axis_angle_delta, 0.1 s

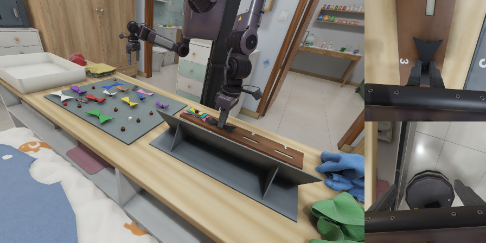R 442 -110 835, 0 0 -100, -26 -96 0, 110. L -27 576 819, 0 0 -100, 58 81 0, 15. Base. Camera 184 1130 1157, -9 -84 -53, -99 3 12

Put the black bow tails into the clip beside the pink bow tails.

right position: 0.0 0.0 0.0
left position: 0.0 0.0 0.0; rotation: 0.71 -0.70 0.05 0.1; gripper: 3.0
base: 0.0 0.0 0.0
